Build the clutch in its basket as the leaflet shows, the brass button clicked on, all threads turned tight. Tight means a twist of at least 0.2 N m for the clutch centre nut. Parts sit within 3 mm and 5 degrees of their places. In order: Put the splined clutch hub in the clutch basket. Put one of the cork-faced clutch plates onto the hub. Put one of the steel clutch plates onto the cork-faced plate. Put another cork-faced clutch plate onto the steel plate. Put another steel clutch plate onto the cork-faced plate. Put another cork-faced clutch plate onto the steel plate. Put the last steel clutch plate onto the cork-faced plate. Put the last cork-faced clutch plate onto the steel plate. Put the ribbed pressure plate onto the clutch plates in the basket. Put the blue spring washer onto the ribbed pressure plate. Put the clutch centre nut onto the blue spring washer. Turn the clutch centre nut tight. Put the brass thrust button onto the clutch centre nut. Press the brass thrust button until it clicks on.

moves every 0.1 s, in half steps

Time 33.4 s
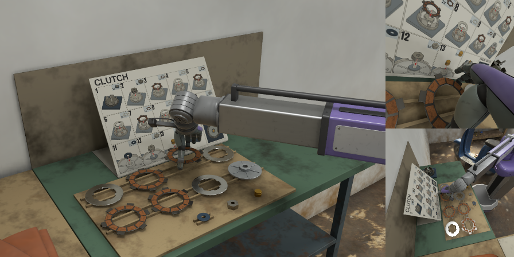C526 R493651512500600499506501600093t517482618i524624606m504613619r486624609l468610592e518599474

hold
hold
hold
R517482512
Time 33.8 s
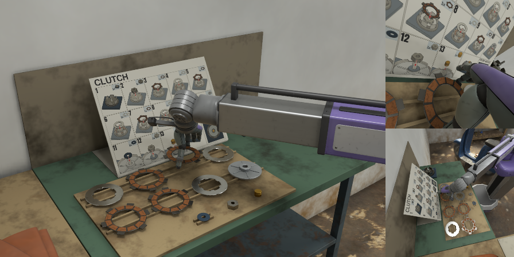C526 R492650512500600499506501600093t520482618i524630603m504613620r485625608l468610592e518599474

R533470525500498500500
R555466545500496500500
R570472558500494498500
R585476568500494498500
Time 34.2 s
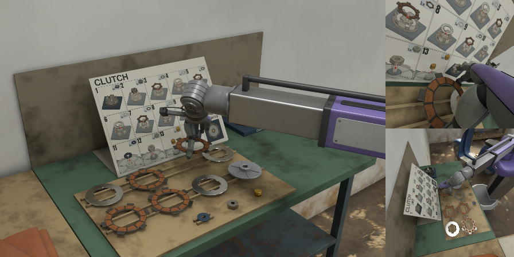C526 R501645519500600499504501600093t520482618i524630603m504613620r485625608l468610592e527595481

R589476572502494498500
R592474575502492500500
R592474575502490498500
R594476577500490498500
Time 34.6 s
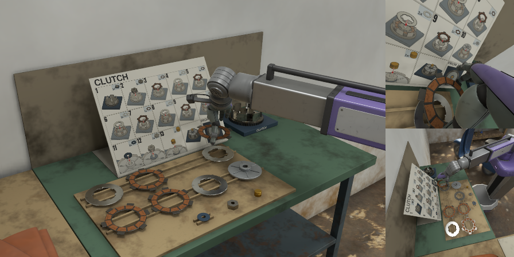C526 R518641533501600499498501600093t520482618i524630603m504613620r485625608l468610592e543591492

R594476577500490498500
R594476577500490498500
R590476576502490498500
R581480585502490498500
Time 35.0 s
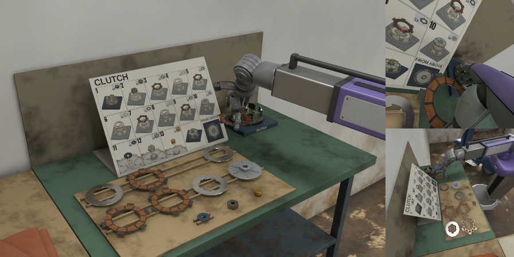C526 R536637548503600499491501600093t520482618i524630603m504613620r485625608l468610592e559588505

R569484594502492498500
R552488605502492498500
R539492613502492498500
R526496618502490498500
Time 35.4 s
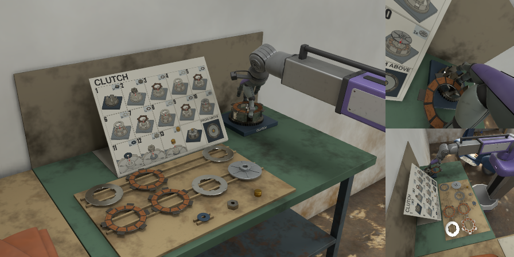C526 R547635568504600500485501599093t520482618i524630603m504613620r485625608l468610592e569586522

R517500617500492498500
R511500611502492498500
R510504604502494500500
R508518578502494500500
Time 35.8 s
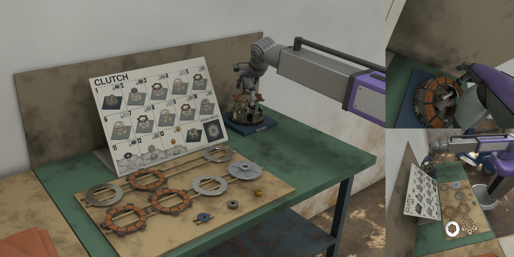C526 R549635590506600500480501598093t520482618i524630603m504613620r485625608l468610592e570586543

R505536552
R504544524
R503538508
R502524498
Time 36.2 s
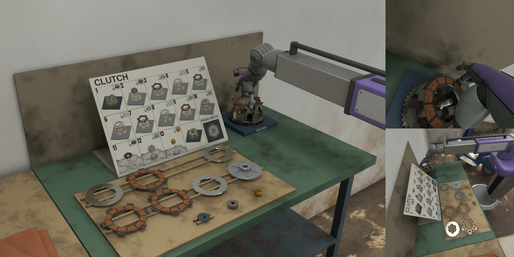C526 R550643597506600500478501598093t520482618i524630603m504613620r485625608l468610592e570593550

hold
hold
hold
hold
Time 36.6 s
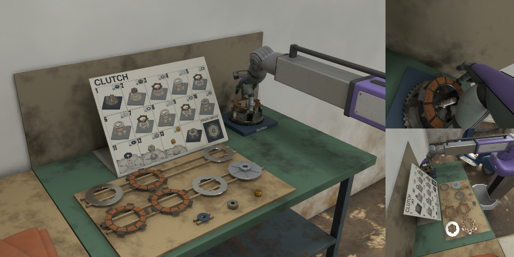C526 R549645597506600500478501598093t520482618i524630603m504613620r485625608l468610592e570594549

hold
R502496498
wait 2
R504502498
R504508498498500502500
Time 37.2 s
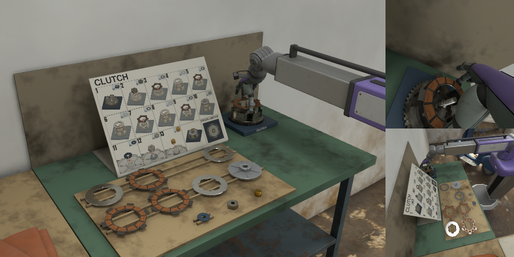C526 R550645597506600500478501598093t520482618i524630603m504613620r485625608l468610592e570594549

R504518498
R502528500
R502536500
R502536500
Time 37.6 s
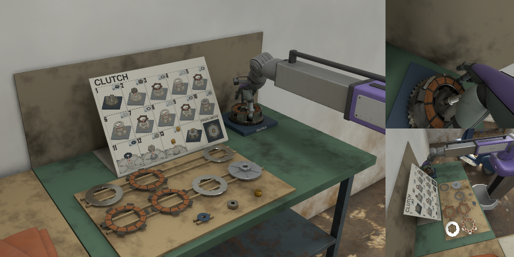C526 R550651597505600499478502598093t520482618i524630603m504613620r485625608l468610592e571599550

R504532498
R504528498
R502518498
hold
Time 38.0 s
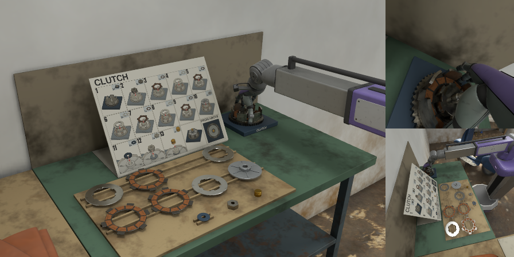C526 R550656597505600500478501598093t520482618i524630603m504613620r485625608l468610592e571604549

Ri500501499
Rt500505502
Rt500504502
Rt500503501m501495501
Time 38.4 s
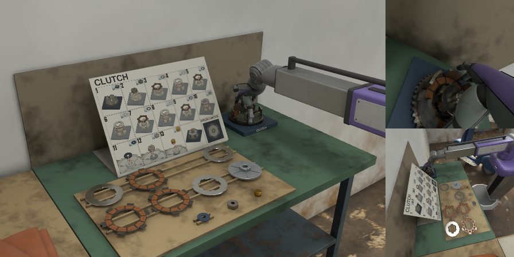C526 R550656597505600500478501598093t520481618i524631602m504613620r485625608l468610592e571604549

Rt500502500m500498500
Rt500501500m500501500
Rt500499500m500501500r500501499l500501499
Ri500501499m500501500r500502499
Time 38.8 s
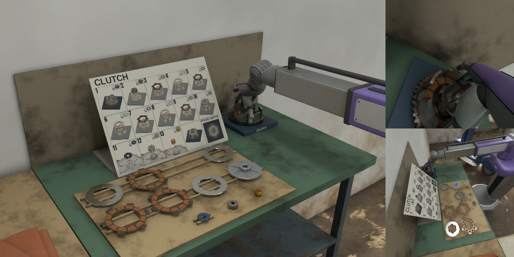C526 R550656597505600500478501598093t520481618i524631602m503615619r485626607l468611592e571604549

Rt500498500i500502498m500501499r500502498l500502498
Rt500497499i500503497m500503498r500503497l500503497
Rt499495495i499501498m500506495r501502498l500505495
Rt497495496i498495504m501508493r502498501l501504495
Rt498496497i498491506m501505494r502496502l502503497
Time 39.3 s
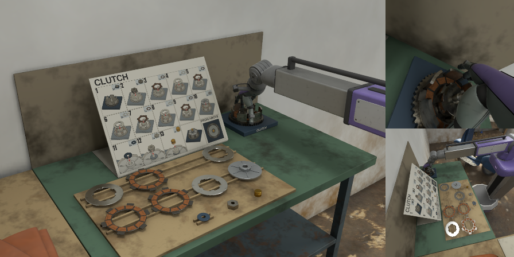C526 R549656597505600500478501598093t516476616i524632600m504621614r486628605l468616587e570604549

R504494500t499497497i498490507m500502497r501495503
R504484500t498499498
R502468500t498499498i499496503m500500501l501500500
R502450500t498499499
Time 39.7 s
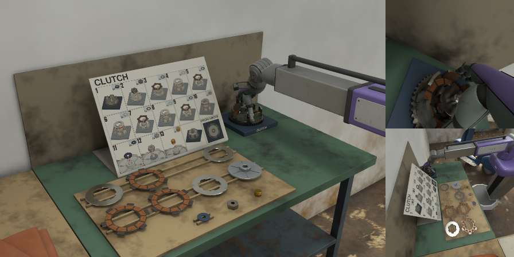C526 R550654597505600500478501598093t516472612i522622607m504623611r487623608l470617586e571602549

R502438500
R504432498t500500501i500499500m500499500
R502430498
R502434498
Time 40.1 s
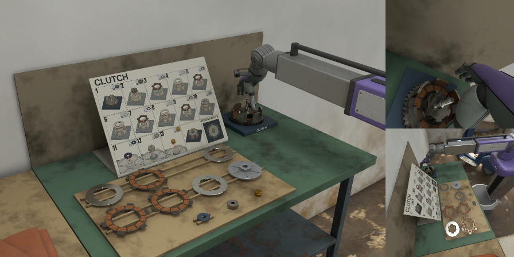C526 R550641597505600500478501598093t515472612i521620608m504622612r487623608l471617586e571591549

R502442500
R502460500
hold
hold
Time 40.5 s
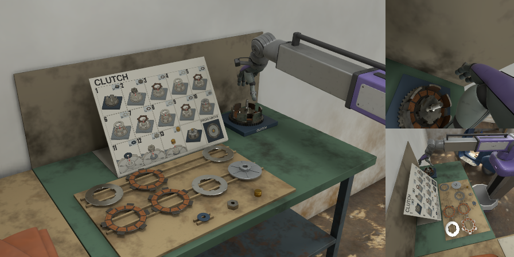C526 R550634597505600500478501598093t515472612i521620608m504622612r487623608l471617586e571584550

hold
R503498472t500502502i500498502m500497502r501496503l501497503
R502498441t500507504i500495505m500494505r501492506l501494506
R501496411502498502500t500510505i500491506m500491506r500489507l501491508
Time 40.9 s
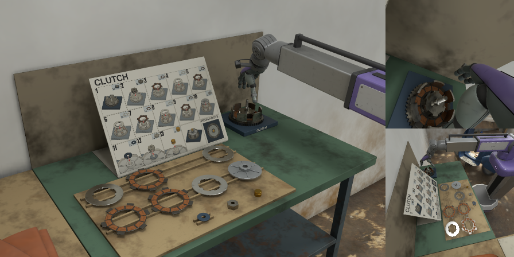C526 R549634590505600500478501598093t515476615i521617611m504618615r488618612l471612590e571585545

R502498395t500511505i500489507m500490507r500489507l500490508
R501498383i500489507m500489507r500489506l500490507
R498500380i500489506m500489505r500489504l500492505
R488502381498500502500t500502501i500494503m500495502r500494502
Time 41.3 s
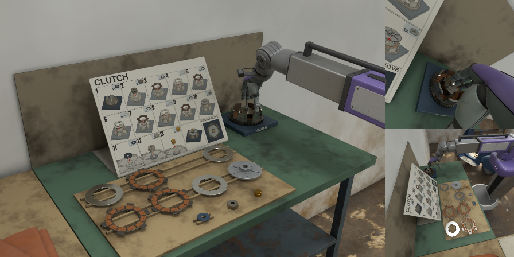C526 R549634568504600501477500597093t515486620i521603619m504604623r488603619l472601599e573585524

R480506381t500505503i500495502m500495501r500496500
R469510384500498502500t500508502i500497501m500496500r500498500
R459516387t500503500m500498500l500499501
R453518390t500513502i500493502m500495500
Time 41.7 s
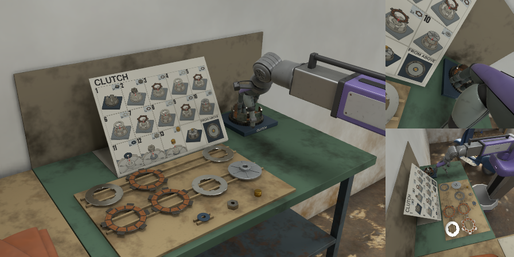C526 R542637546503600502477499597093t515492622i521600620m504601623r488601620l472599600e570587504

R449520392498500502500t500499500i500499500m500499500l500502499
R448520395t500501500l501500500
R446520395498498502500t500498499l500499501
R446520395498498502500m500501500l500498501
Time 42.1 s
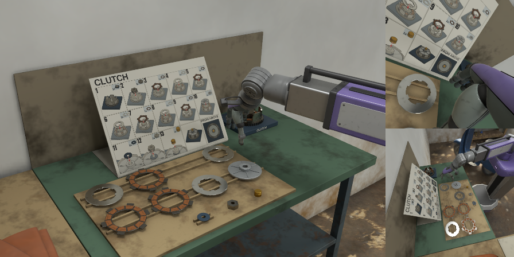C526 R531641525502600502476499597089t515495622i521599621m504599623r488601620l472599600e562591486

R446520395500498502500
R448520395500498502500
R448520395
R450520398498498502500
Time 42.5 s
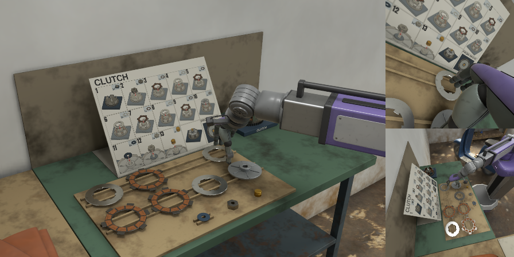C526 R521645505501600502476498597090t515495622i521599620m504600623r488601620l472598600e554595469

R450522402
R460524416
R469524427500500502500
R478524444
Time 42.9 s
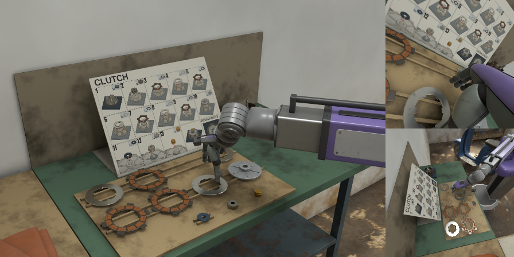C526 R513650489500600503475497597090t515495622i521599620m504600623r488601620l472598600e548599455

R486520457
R492514477
hold
R502498500
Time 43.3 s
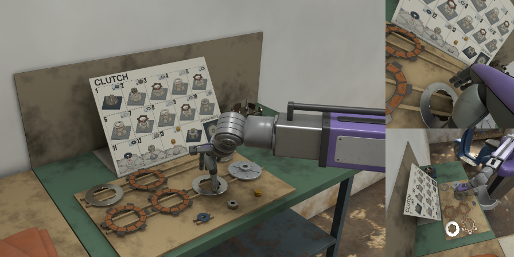C526 R511653484500600502475498597090t515495622i521599620m504600623r488601620l472598600e546602450

hold
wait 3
R502500502
hold
hold
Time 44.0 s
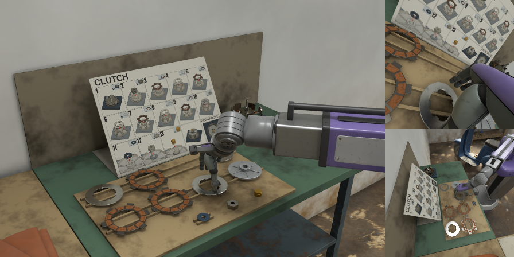C526 R511653485500600502475498597090t515495622i521599620m504600623r488601620l472598600e546601450

hold
Ri501510496m500514497r499511496l498508495
Ri502508497r498514495l498507496
Ri502509496m500514496r498514495l497507495
Ri501511495m500509498r499512494l498506496
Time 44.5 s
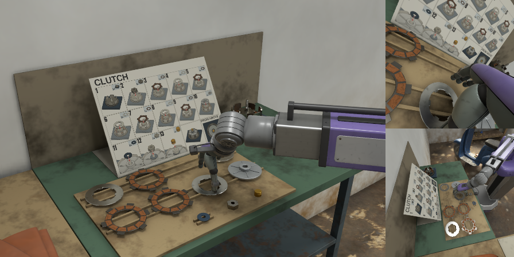C526 R511653485500600502475498597093t515495622i523607617m504613620r486614615l470605596e546601450

Ri501512494m500507498r499511494
Ri501511494m500505499r499508495l499503498
Ri501507495m500503499
Ri501506496
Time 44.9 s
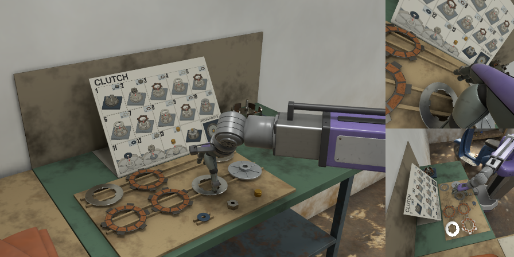C526 R511653485500600502475498597093t515494622i524621610m504621618r485625609l468610593e546601450

Ri500505496
Ri500505496
Ri500506495
hold
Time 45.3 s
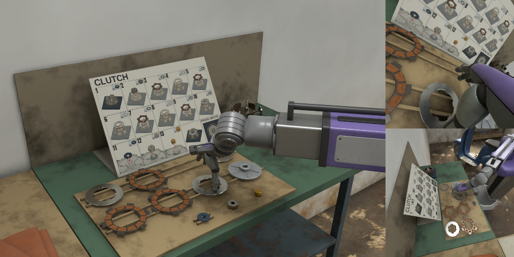C526 R511653485500600502475498597093t515495622i524628605m504621618r485625609l468610593e546601450

hold
R500506500
R500514500
R500520500
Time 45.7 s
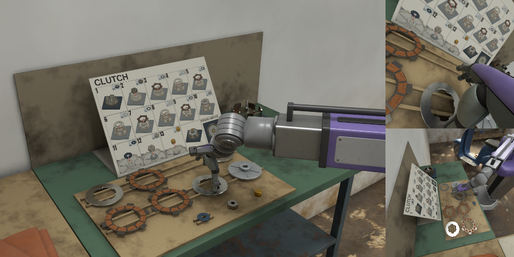C526 R511654485500600502475498597093t515495622i525630603m504621618r485625609l468610593e546603450

R502522500
R502522500
R502520500
R502512500
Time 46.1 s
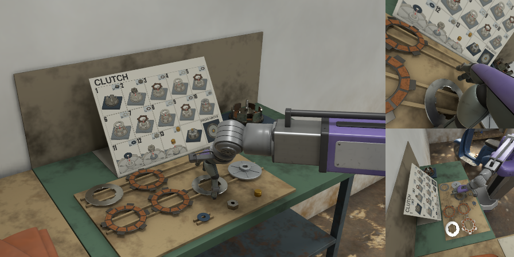C526 R511658485500600502475498597093t515495622i525630603m504621618r485625609l468610593e546606450

hold
hold
hold
Rm500486505
hold
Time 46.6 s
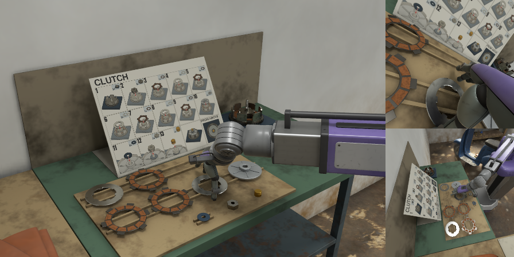C526 R511659485500600502475498597093t515495622i525630603m504615621r485625609l468610593e546607450

Rm500486504
Rm500487503
Rm500485502
Rm499485502
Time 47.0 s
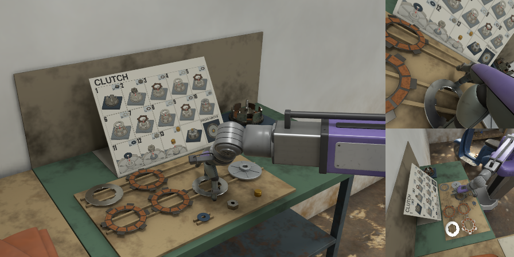C526 R511659485500600502475498597093t515492621i525630603m504602624r485625609l468610593e546607450

Rm499485501
Rm500485501
Rm501485500
Rm502486500
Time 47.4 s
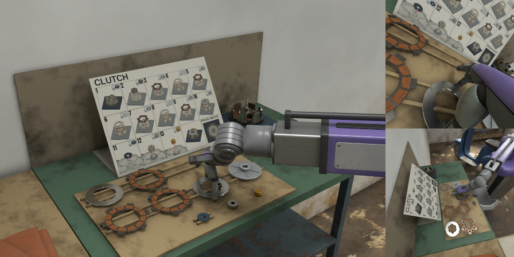C526 R511659485500600502475498597093t516487620i525630603m503596624r485625609l468610593e546607450

Rm502487500
Rm502488500
hold
R502490500
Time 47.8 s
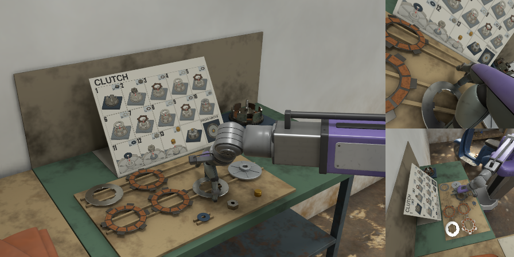C526 R511659485500600502475498597093t515486620i525630603m505595624r485625609l468610593e546607450

R502474500
R502456500
R502444500
R502450502
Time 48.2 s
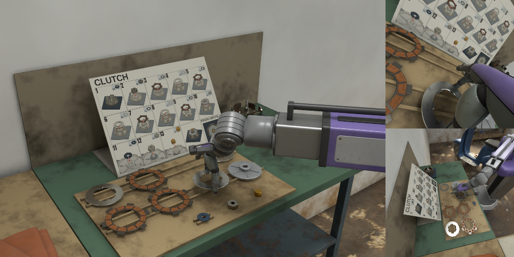C526 R511651484500600502475498597093t515486620i525630603m505595624r485625609l468610593e546601450

hold
R502490500
hold
R502498500
R504496504
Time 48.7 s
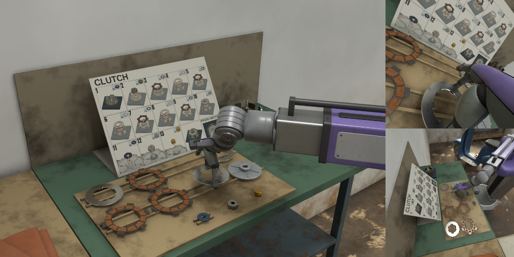C526 R511649485500600502475498597093t515486620i525630603m505595624r485625609l468610593e546599450

R510486517
R519472534
R534470559
R544474582500502500500
